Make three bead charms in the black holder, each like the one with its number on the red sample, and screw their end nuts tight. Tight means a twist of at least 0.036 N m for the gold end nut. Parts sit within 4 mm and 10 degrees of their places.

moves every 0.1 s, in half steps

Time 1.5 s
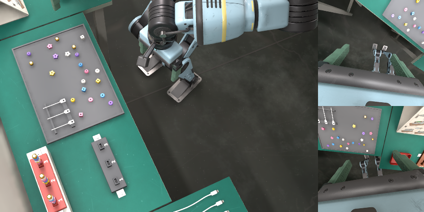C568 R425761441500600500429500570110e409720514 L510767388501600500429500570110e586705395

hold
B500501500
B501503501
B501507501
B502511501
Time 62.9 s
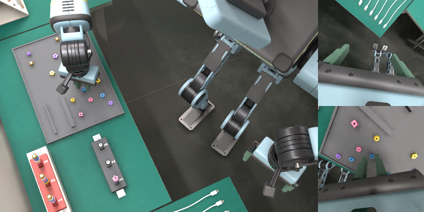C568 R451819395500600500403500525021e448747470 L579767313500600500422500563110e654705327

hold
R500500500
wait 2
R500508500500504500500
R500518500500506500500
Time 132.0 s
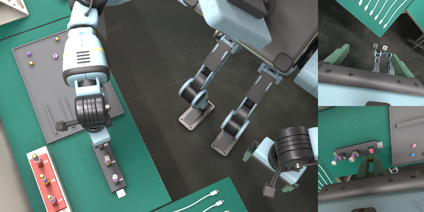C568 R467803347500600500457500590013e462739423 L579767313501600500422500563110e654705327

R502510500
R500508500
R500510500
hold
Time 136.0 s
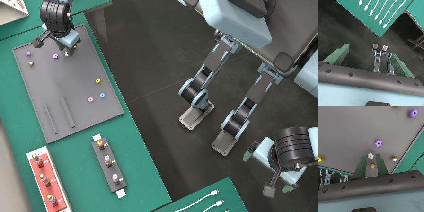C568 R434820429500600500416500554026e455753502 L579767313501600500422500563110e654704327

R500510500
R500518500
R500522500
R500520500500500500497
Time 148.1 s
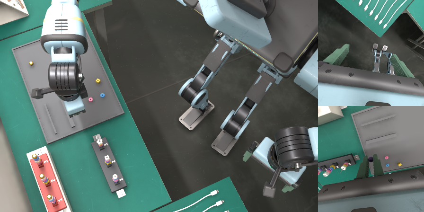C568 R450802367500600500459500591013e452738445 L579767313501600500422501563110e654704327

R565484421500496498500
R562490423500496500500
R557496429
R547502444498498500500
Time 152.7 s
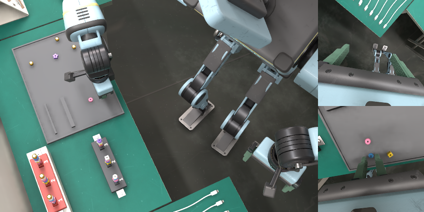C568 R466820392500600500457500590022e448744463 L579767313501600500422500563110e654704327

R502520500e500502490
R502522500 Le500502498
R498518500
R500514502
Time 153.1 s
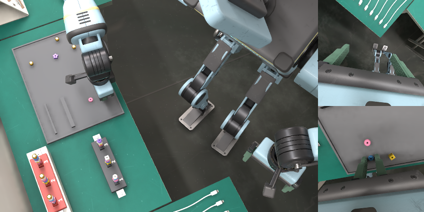C568 R466825392500600500457500590022e448746463 L579767313501600500422500563110e654705327

R500504498
R500504500
hold
hold
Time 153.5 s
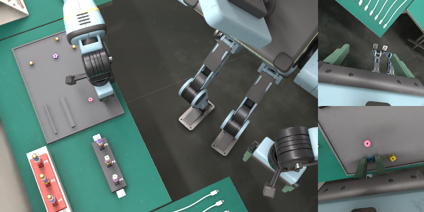C568 R466826392500600500457500590022e448746462 L579767313501600500422500563110e654705327

R500500500500500500497
hold
hold
R500500500500500500497
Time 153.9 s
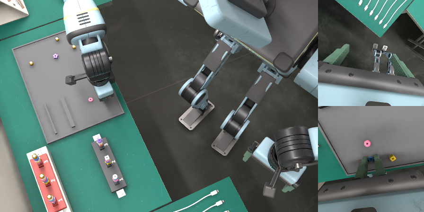C568 R466826392500600500457500590015e448746462 L579767313501600500422500563110e654705327

hold
R500500500500500500497
hold
hold
R500496500
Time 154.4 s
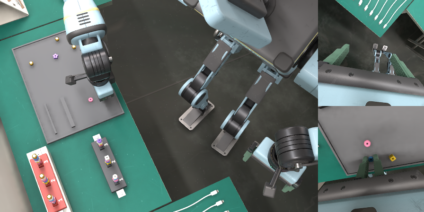C568 R466826392500600500457500590015e448746462 L579767313501600500422500563110e654705327

R500478498e502486499
R501458494e504472499
R501444469e506474477
R502440441e510472451
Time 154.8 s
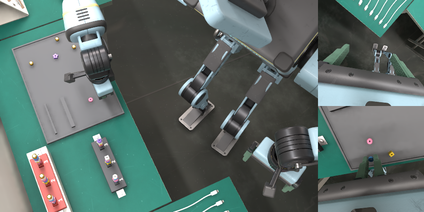C568 R466817389500600500457500590015e448742461 L579767313501600500422500563110e654704327

R502444418
R502450410
R503450404
R503458406
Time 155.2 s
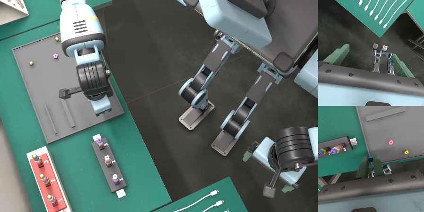C568 R466806370500600500457500590015e453737444 L579767313501600500422500563110e654704327

R503470406
R502482408
R502494426
R502502449
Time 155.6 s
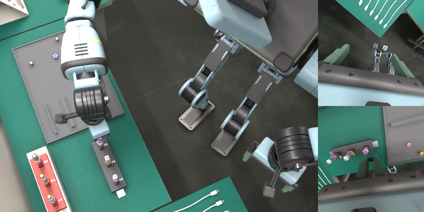C568 R467801350501600500457500590015e460738426 L579767313501600500422500563110e654704327

R500504475
hold
R498500500
hold
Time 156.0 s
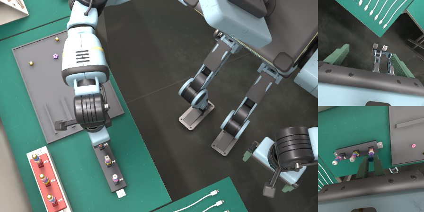C568 R467802347500600500457500590015e462738423 L579767313501600500422500563110e654704327

hold
R501506502
R503512503
R503514503
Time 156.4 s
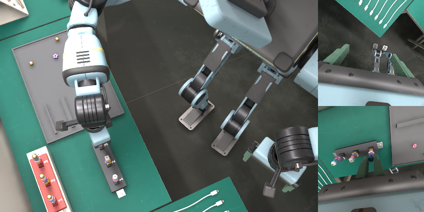C568 R467803347500600500457500590015e461739423 L579767313501600500422500563110e654704327

R502510500
R500510500e502496499
R500510500e503496497
Re500500498
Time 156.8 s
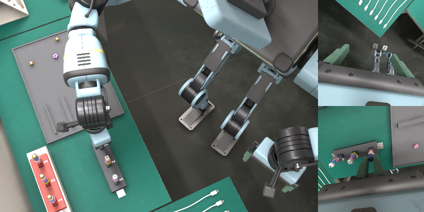C568 R467805347500600500457500590015e462739423 L579767313501600500422500563110e654705327

hold
hold
hold
R500506500
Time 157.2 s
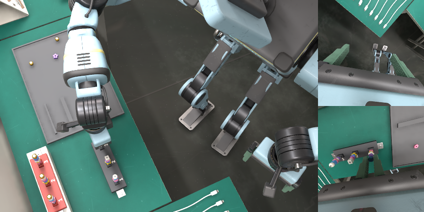C568 R467805347500600500457500590015e462739423 L579767313501600500422500563110e654705327

R500512500
R500512500
R500508500500500500507
hold
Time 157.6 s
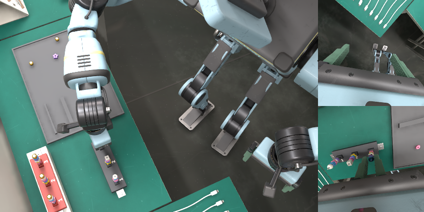C568 R467808347500600500457500590022e461740423 L579767313501600500422500563110e654705327

hold
hold
R500496502
R500478502
R498462510
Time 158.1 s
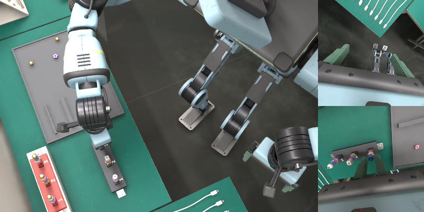C568 R467807348500600500457500590022e461739423 L579767313501600500422500563110e654705327

R488472540
R476490572
R469504591
R468512595
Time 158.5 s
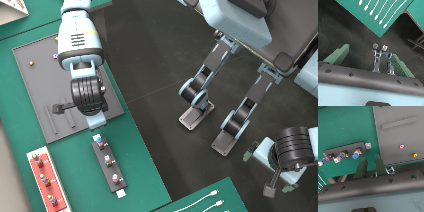C568 R463802361500600499457501590022e455737437 L579767313501600500422500563110e654705327

R468518597e472500590
R468520597
R470516598
R470518598
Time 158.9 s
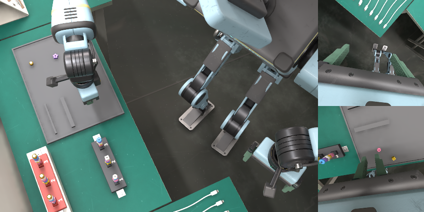C568 R457806380500600499457501590022e449738459 L579767313500600500422500563110e654705327

R468518597502500500500
R468518597
R468516597
R468518597e513520596
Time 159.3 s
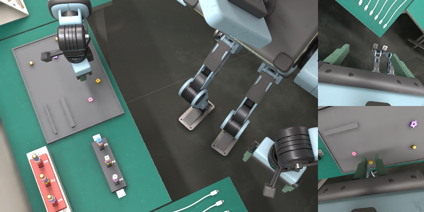C568 R449810405500600499457500590022e449744481 L579767313500600500422500563110e654705327

R470518598
R470518596
R469524593
R473528586
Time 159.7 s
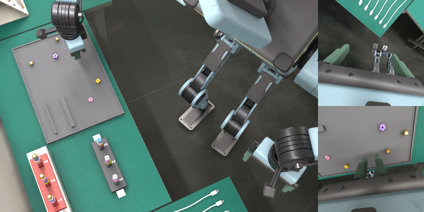C568 R442815426500600499457501590022e454751501 L579767313500600500422500563110e654705327

R480528565
R486524540
R493516519
hold
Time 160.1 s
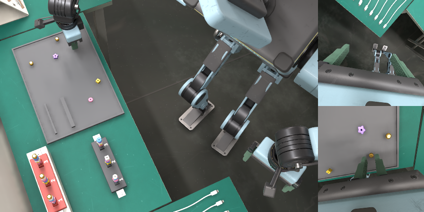C568 R439819436500600500457500590022e459755510 L579767313500600500422500563110e654705327

R500500500
hold
R500500500
R500510500
R499520498
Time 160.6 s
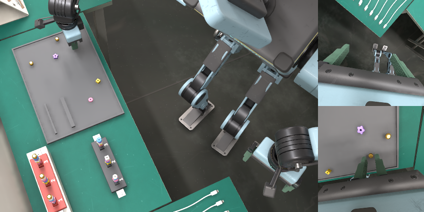C568 R439821436500600500457500590022e459755510 L579767313501600500422500563110e654705327

R499522498
R500520500500500500497
R500514502
R500506500500500500493
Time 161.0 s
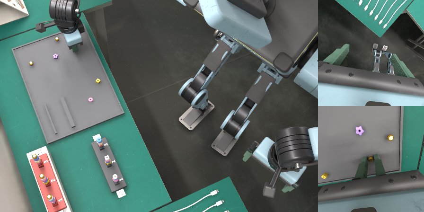C568 R439825436500600500457500590019e458756509 L579767313501600500422500563110e654705327

R500502500
R500502500500500500495
hold
R500496500
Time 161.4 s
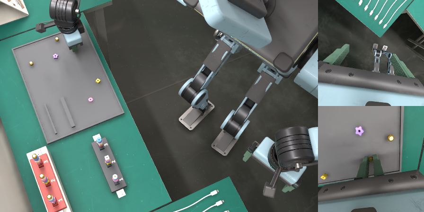C568 R439825436500600500457500590013e458756509 L579767313501600500422500563110e654705327

R500478498
R504458491500498500495
R514450460500494500500
R524454428500488500500e474464440
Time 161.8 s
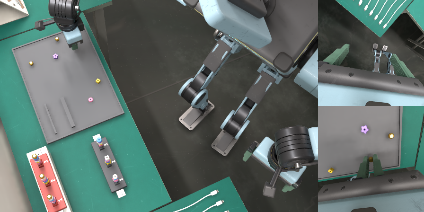C568 R441818432500600500455500589012e457754507 L579767313501600500422500563110e654705327

R533464407500484500500e467452418
R535472399500482500500e468458404
R537478398500478500500e473466399
R537480398498476500500e482468399
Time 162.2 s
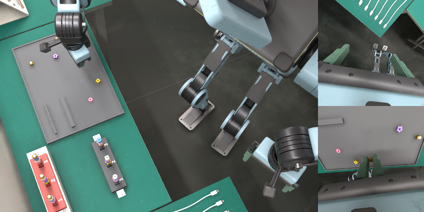C568 R448811411500600501443499582012e450745486 L579767313501600500422501563110e654704327

R537478400498476500500e490468399
R535476399500476500500
R536476398500474500500
R537478398498472500500
